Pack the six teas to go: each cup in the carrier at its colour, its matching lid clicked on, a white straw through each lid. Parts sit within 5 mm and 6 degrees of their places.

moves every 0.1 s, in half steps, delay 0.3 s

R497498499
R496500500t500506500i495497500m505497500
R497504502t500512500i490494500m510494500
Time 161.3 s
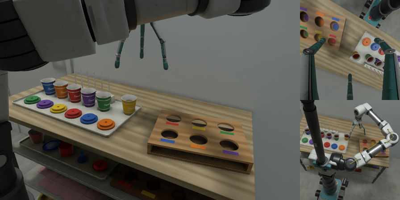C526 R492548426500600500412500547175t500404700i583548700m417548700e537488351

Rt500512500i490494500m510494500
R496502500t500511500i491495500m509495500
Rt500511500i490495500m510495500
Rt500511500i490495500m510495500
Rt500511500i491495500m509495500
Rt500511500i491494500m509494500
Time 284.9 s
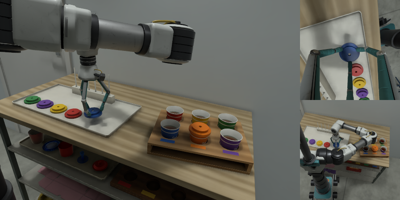C526 R442603434500600500406500466053t500465699i527515699m471517700e515522383

R625450441
R627452440
R625454441
R627456440
R627458440
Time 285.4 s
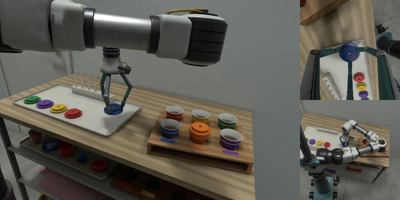C526 R467593423499600500406500466053t500465699i527515699m471517700e523514354

R629458439
R629460439t500502500i497500500m504497499e474484393
R625462441e474490405
R617468443e475498422
R599480451e478496441
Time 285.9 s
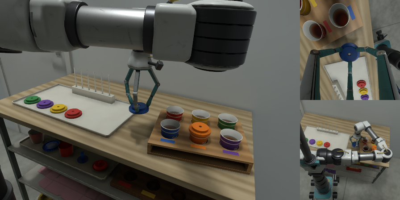C526 R493584412499600500406499466053t500465699i527515699m471517700e521508327

R577494461
R546504476
R524508489
hold
hold
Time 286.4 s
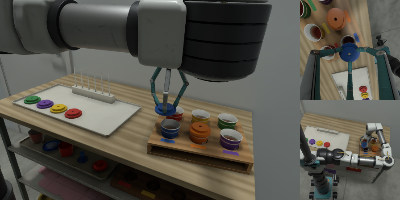C526 R516579401499600500406499466053t500466699i526515699m471517699e516507312

hold
R496498497
hold
hold
hold
R498514497
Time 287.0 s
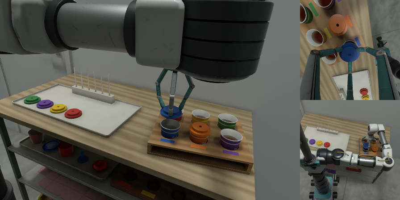C526 R519581400500600500406500466053t500466699i526515699m471517699e516507311

R500532496
R501544493
R501546493
R500542496502502499500
R498538497
R497534499i497498499m504498499
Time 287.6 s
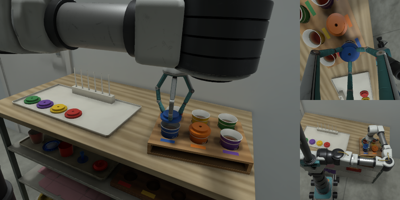C526 R520586400500600500406500466053t500466699i526515699m471517699e516507311

R497534499
R497530499
R497528499i498499500
R497528499
R499524498
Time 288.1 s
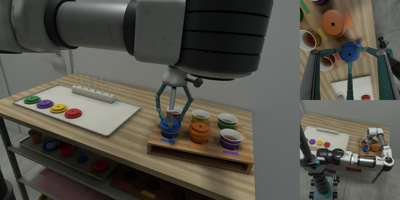C526 R520593399500600501406500467053t500465699i527515699m472517699e516506311

R499512498
R499498498
R499496498
hold
hold
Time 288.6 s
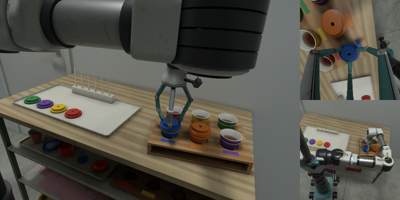C526 R520593399501600501406501467053t500465699i527514698m472516698e516506311

hold
R497496499m503498500
Rt500501500i499500500m501499500
Rt500499500i501500500m499500500
Rt500498500i501501500m499501500
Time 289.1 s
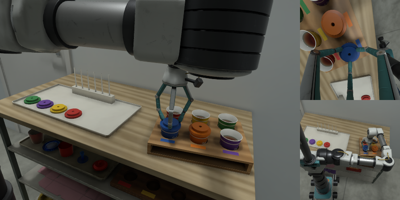C526 R520593399500600501406500467053t500465699i526515699m472517699e516506311

Rt500498500i502501500m498501500
R497496499t500497500i502502500m498501500
Rt500496500i506504500m496502500
Ri506504500m496502500
hold
hold
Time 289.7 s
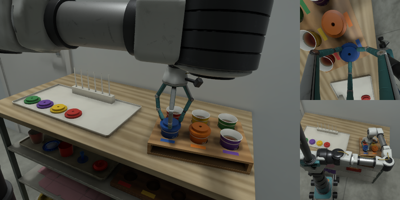C526 R520593399500600501406500467057t500463699i528516699m469518699e516506311

hold
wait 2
R493478499t500505500i496498500m504498500
R484462504t500503500
R455456518t500501500i499499500m501499500e505508509
R423462534t500501500i498499500m502499500
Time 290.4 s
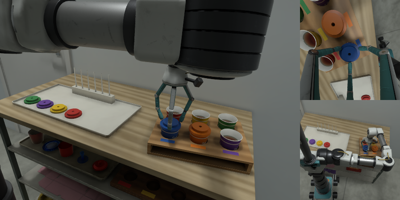C526 R520593399500600501406500467067t500460699i534520699m466520699e516506311

R396480547t500503500i497498500m503498500
R379496554t500501500i498499500m502499500
R371508556t500503500i497498500m504498500
R369516557t500500501i501501500m499501500
R369520557t500500501
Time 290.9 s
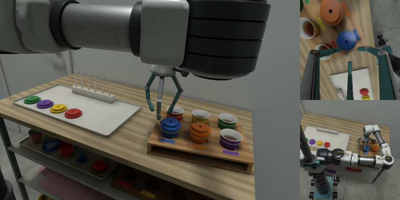C526 R508587405500600501406501467056t500465699i530517699m470517699e517507315

R369522557t500499500
R368524556e513520621
R369524557m499500500e506518630
R369524557e499520633
R369524557
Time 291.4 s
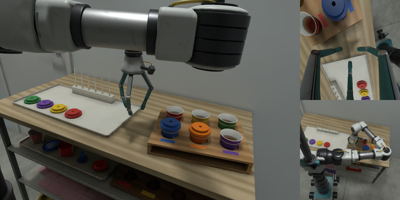C526 R483590416501600500406501467057t500465700i530517699m470518699e522511335

R368524556
R368524556
R369524557
R369524557e449528641
R371524556
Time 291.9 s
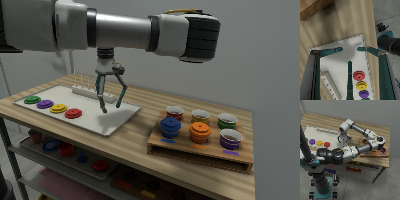C526 R460595427500600500406501467057t500465700i530517699m469518699e521515364

R371526556
R373530556
R378532553
R398534544
R421534531
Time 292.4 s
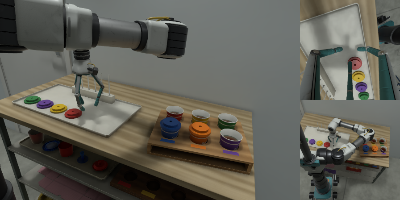C526 R431601439500600500406500467057t500465700i530518699m469518699e510522394

R453530518
R474520508e485508513
R490510503
hold
hold
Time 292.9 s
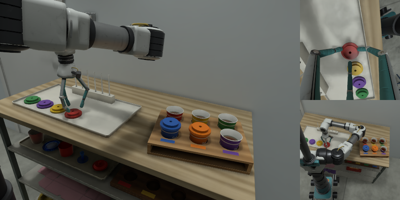C526 R415608447500600500406500467057t500465700i530518699m469518699e496528411

R499500498
hold
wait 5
R498512497498498501500
R498524497
R499530498
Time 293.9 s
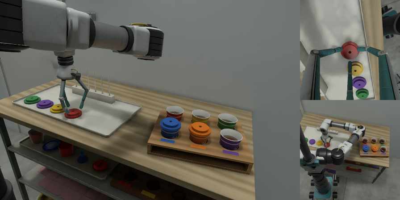C526 R414609447500600501406500467057t500465700i530518699m469518699e495528412

R499524498
R497514499
hold
hold
Rt500503500i498499500m502499500
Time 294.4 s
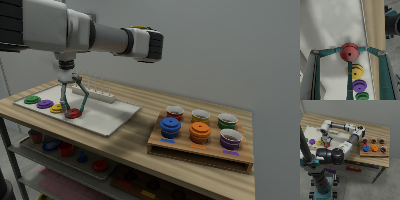C526 R414613447499600500406499466057t500465700i530518699m469518699e495530411

R499500498t500501500i496498501m504498501
hold
Rm504498500
R499500498i499500500m501500500
Rt500503499i496498499m504498499
hold
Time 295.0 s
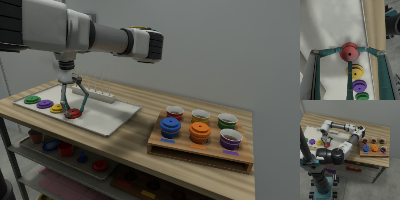C526 R414614447499600500406499466054t500465700i528516700m471517700e495531411

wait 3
R497498499
R497494499
R499480498
R505462497
R530446492
R561436486
R595438481499500498500
R615440476
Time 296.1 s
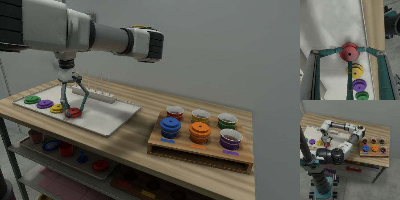C526 R414612447499600500406499466053t500466699i527516699m472516699e495530411

R626446475e578456390
R632452474e571458382
R634454473
R635458475
R634458473
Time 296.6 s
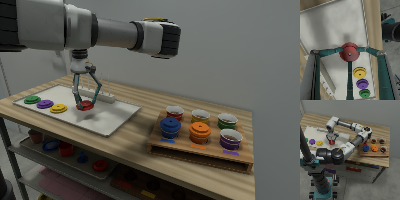C526 R432600444500600500406500466053t500466699i527516699m472516699e508522397

R637460474
R637462474
R637464474
R637464474
R638464473
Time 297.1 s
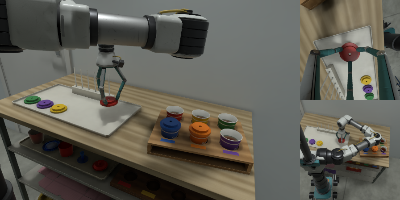C526 R460592439500600500406499466053t500466699i527516699m472516699e519516373

R638464473
R637466471
R636468472
R637468474
R634472473
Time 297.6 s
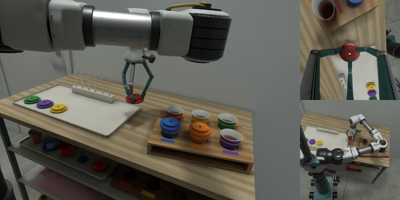C526 R488585434500600499406499466053t500466699i527516699m472516699e523512353

R628476474
R607486479
R581496482
R549504489
R522508494
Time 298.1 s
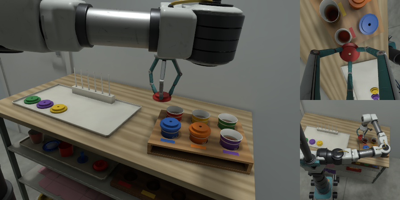C526 R513580430499600499406499466053t500466699i527516699m472516699e523510341

hold
hold
hold
R497498499
hold
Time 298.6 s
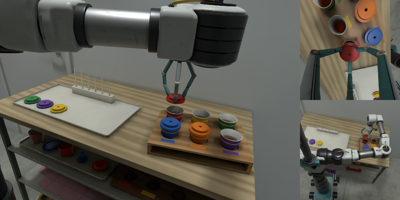C526 R527581428500600499406499466053t500466699i527516699m472516699e523510339

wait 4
R497496499
hold
hold
R498514497
R498532497
R499546494503502501500
R500548496
R498544497
R496538497
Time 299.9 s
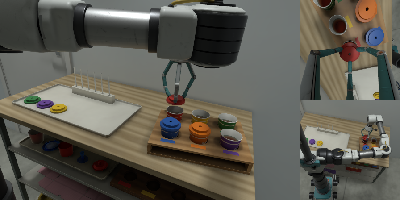C526 R527582428500600499406500466053t500466699i527516699m472516699e523510339

R497536499
R497532499
R497530499
R496530497
R499530498
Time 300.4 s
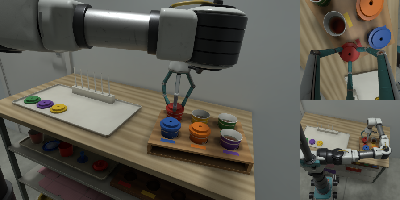C526 R527592427500600500406500467053t500466699i527516699m472516699e522511338

R499526498
R499512498
R499500498
R499496498
hold
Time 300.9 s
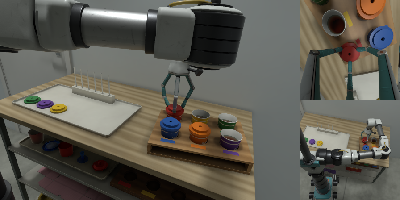C526 R527593428500600501406500467053t500465699i528515698m472516698e522512339

hold
hold
Ri498498500m503498500
R496496497t500501500i499499500m501499500
Rt500499500i501500500m499500500
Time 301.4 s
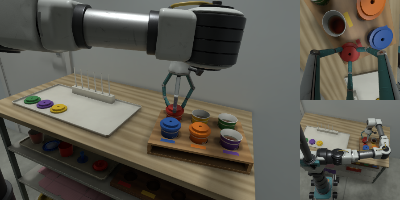C526 R527593428499600500406499467053t500466699i527516699m472516699e523512338

Rt500498500i501501500m499501500
R497496499t500498500i502502500m498501500
Rt500497500i503502500m498502500
Rt500496500i506503500m495503500
Ri505503500
hold
Ri502501500
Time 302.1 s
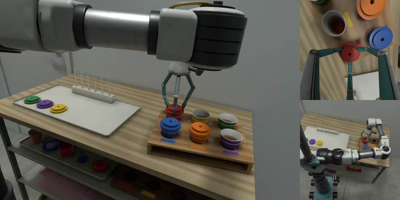C526 R527593427500600501406500467058t500463699i529517699m470517699e522511338

hold
Rm499500500
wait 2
R493478499t500504500i496498500m504498500
R482460501
R446454510t500500501i499500500m501500500
R410464519t500502500i497498500m503498500
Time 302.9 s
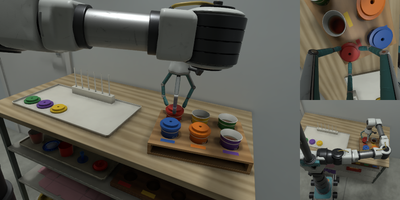C526 R527593428500600501406500467067t500460699i535520699m465520699e522511338

R377480526t500502500i499499500m501499500e504498536
R361494530i497498500m504498500e503502546
R355504531i500500501m500500501e503500558
R352514531m499500500e500506569
R350518532i501501500m499501500
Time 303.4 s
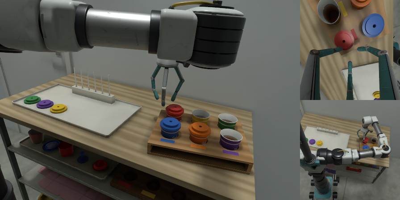C526 R513587431500600501406500467058t500464699i530517699m470517699e523511341

R350520532
R352520531
R353520532
R352522531
R352522531
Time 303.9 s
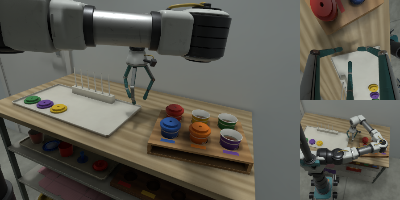C526 R487589436500600501406500467058t500465699i531518699m470518700e523512355

R352522531e463522617
R352522531500498500500e454520622
R352520531e447520622
R353520532e436520623
R352520531
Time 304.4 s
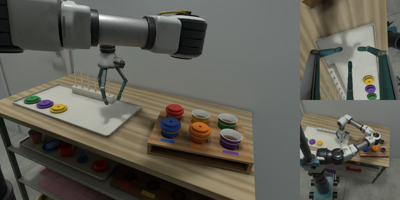C526 R455595443500600500406500467058t500465699i531518699m470518700e518517378

R352522531
R352524531
R353524532
R355526531
R361530530
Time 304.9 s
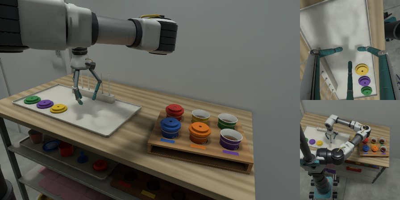C526 R429599449500600500406500466058t500465699i531518699m470518700e504521403

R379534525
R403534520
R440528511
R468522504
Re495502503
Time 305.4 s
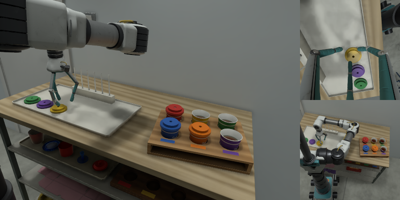C526 R399606456501600500406500466058t500465699i531518699m470518700e483527423

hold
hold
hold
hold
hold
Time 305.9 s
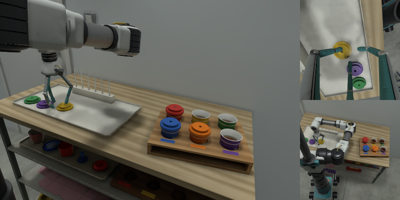C526 R393609457500600500406500466058t500465699i531518699m470518700e477530427

hold
R506486506
R516476516
R536474535
R551484549
R553500553
